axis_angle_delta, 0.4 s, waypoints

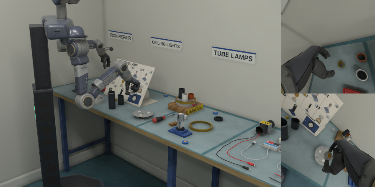R 425 -99 159, -1 0 -100, 86 51 0, 19, tips 16 23 107, 17 69 107, 6 45 63, -10 43 56, -22 42 50. L 437 670 165, 0 -1 -100, -58 -81 1, 52, tips 14 -13 124, 23 -80 126, 6 -80 126, -10 -41 66, -22 -40 59. Base. Camera -182 -2120 858, 30 90 -31, 95 -31 0

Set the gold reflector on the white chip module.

right position: 0.0 0.0 0.0; gripper: 0.4; thumb: 0.0 0.4 -0.2; index: 0.1 -0.7 -0.3; middle: 0.0 0.0 0.0; ring: 0.0 0.0 0.0; little: 0.0 0.0 0.0
left position: 0.8 1.6 -11.8; rotation: 0.41 -0.08 0.91 1.1; gripper: 5.1; thumb: 0.0 0.1 0.0; index: 0.0 0.0 0.0; middle: 0.0 0.0 0.0; ring: 0.0 0.0 0.0; little: 0.0 0.0 0.0
base: 0.0 0.0 0.0
